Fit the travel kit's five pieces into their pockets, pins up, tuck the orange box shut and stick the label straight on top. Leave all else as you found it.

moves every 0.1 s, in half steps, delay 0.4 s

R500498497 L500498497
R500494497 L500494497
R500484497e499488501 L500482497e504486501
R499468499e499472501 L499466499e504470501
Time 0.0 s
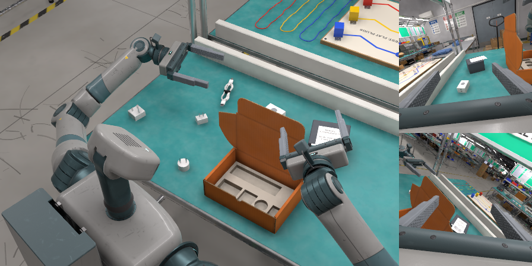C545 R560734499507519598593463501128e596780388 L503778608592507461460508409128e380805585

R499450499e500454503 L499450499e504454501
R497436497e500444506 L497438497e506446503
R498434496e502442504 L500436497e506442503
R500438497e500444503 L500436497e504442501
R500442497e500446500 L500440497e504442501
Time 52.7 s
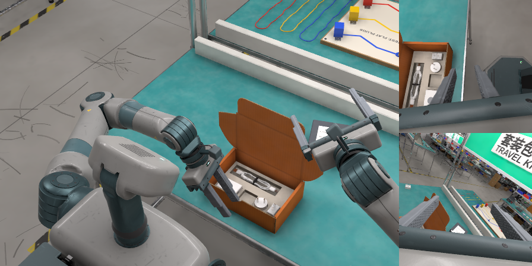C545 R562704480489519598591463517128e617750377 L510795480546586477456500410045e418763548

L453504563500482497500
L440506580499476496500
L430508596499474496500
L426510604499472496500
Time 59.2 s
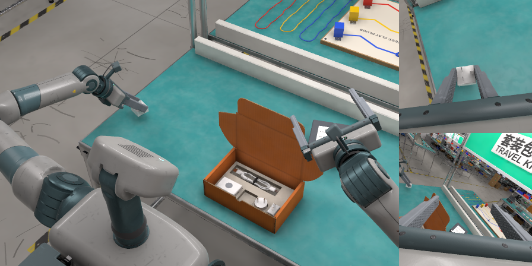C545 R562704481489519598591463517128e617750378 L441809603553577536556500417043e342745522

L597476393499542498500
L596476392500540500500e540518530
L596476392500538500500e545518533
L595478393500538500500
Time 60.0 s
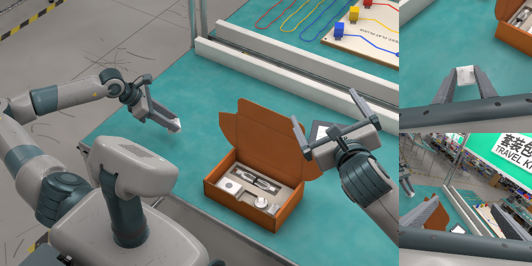C545 R562704480489519598591463517128e617750378 L473801568564577509513500401043e352750530

L593480391500536500500
L592482393500538500500
L592486393500540500500e606520540
L592488393500542500500
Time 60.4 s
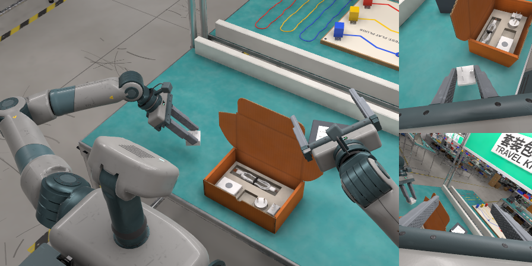C545 R562704480489519598591463517128e617750378 L490798550564576494491500400043e364755536

L592488393500542500500
L589490392500540500500
L582496400499538498500
L571508411499534498500
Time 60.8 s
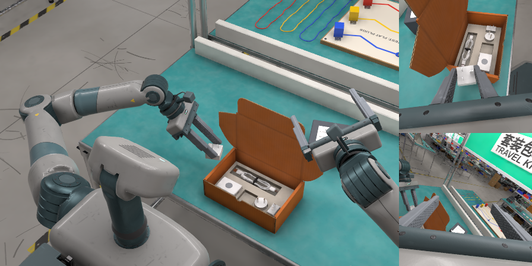C545 R562704480489519598591463517128e617750378 L506796532561577480468500405043e381759543

L552526430499526498500
L534542446500518500500
L516558468
L503566480
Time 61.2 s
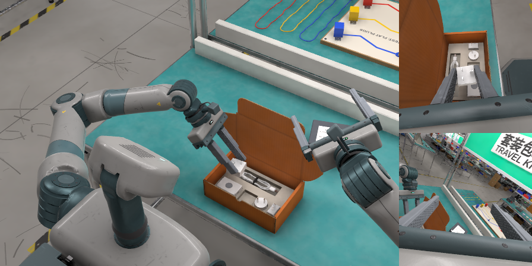C545 R562704480489519598591463517128e617750378 L520795514554577466447500415043e401763547

L496562491
L495552494
L495532496
hold
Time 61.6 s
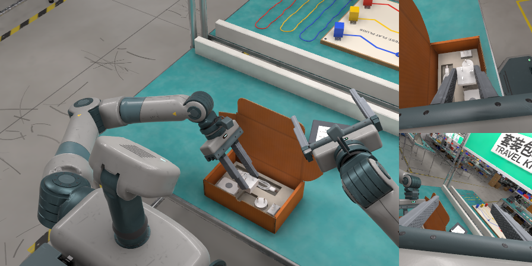C545 R562704480489519598591463517128e617750378 L525804507551577461440500420043e408769546

hold
L499498498
hold
hold
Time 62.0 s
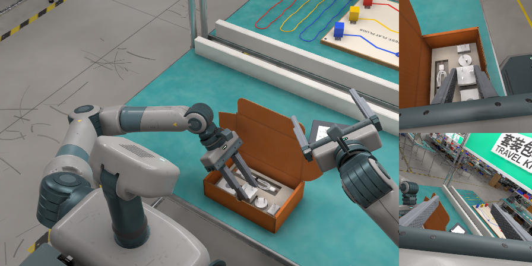C545 R562704480489519598591463517128e617750377 L524811507551577461440500420043e407772544

hold
L497498500
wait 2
L497500500
L499502498499502498500
L499506498
L499508498
L499510498500500497500
L497512500
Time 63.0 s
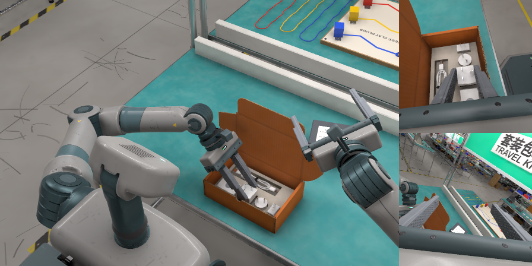C545 R562704480489519598591463517128e617750377 L524811507551577461440500420043e406773544

L497514500
L497514500
L499512498
L499508498
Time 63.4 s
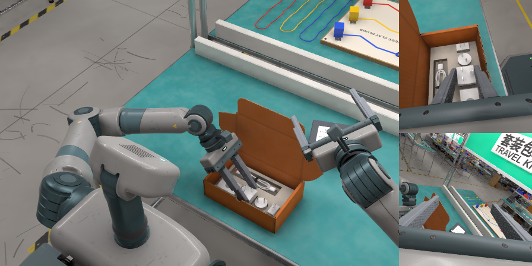C545 R562704480489519598591463517128e617750377 L524813507552576461440500420043e406774544

L499504498
hold
hold
R500516507494496502460 L499502498500500500510
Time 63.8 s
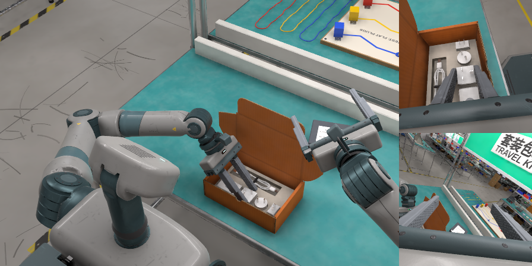C545 R562704480489519598591463517128e617750377 L524816507552576461440500420043e405775543

R503538518487490502460 L499500498500500500507
R506564531479484506460 L500486500
R508582537474478505460 L500466500
R509594541469476506460 L500440503
R511602544466472505486 L499422506e508456517
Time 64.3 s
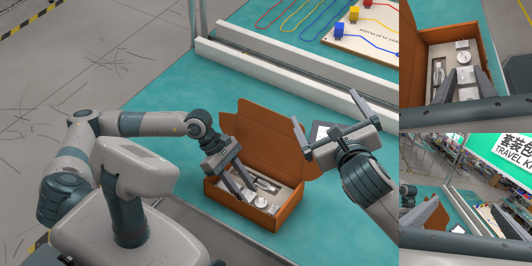C545 R562706481488521597591464519108e617751377 L524816507552576461440500420052e405775543

R509604546465472504500 L500400513
R511604544464470502500 L499386518
R511602542464472499500 L495374524500498500500
R510600540466470498500 L493370528
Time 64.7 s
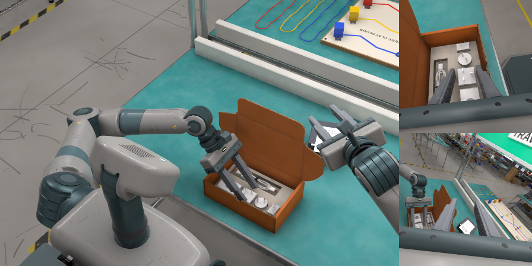C545 R564720488475535590589471536040e616757379 L524810507552576461440500420050e406771545

R512598539466470495500 L492368529500496500500
R512598539467470493500 L490368530
R512594539467472493500 L490368530
R508592537468472491500 L491368532501498502500
